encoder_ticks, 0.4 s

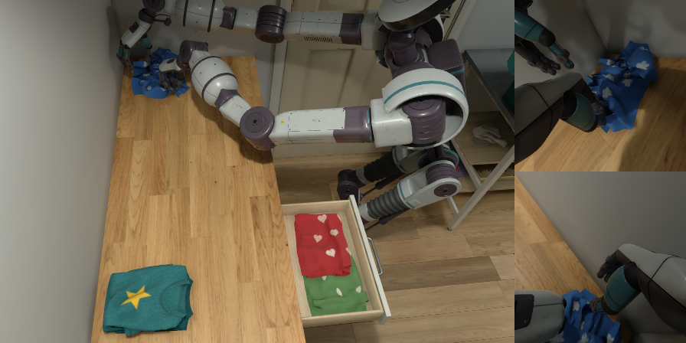R joints 102 16 -32 33 58 -71 -38, 1045 -234 953, 0 0 -100, 77 63 0, 52, tips 21 22 153, 30 94 155, 6 95 155. L joints 96 -2 -70 57 35 -65 45, 913 -231 847, 1 0 -100, -97 25 -1, 0, tips 20 -47 154, 29 -64 155, 4 -59 153. Torso joints 424. Base. Camera 499 1084 2019, 2 -61 -79, -99 -10 5
3207,2229,1679,2422,2710,1238,1617,52,21,22,153,30,94,155,6,95,155,3142,2024,1248,2698,2447,1304,2555,0,20,-47,154,29,-64,155,4,-59,153,424,0,0,2048

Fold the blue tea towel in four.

3197,2234,1678,2444,2704,1239,1639,52,21,23,153,30,93,155,6,95,155,3137,2033,1247,2722,2439,1291,2570,0,26,-84,137,29,-38,143,7,-50,148,424,0,0,2048
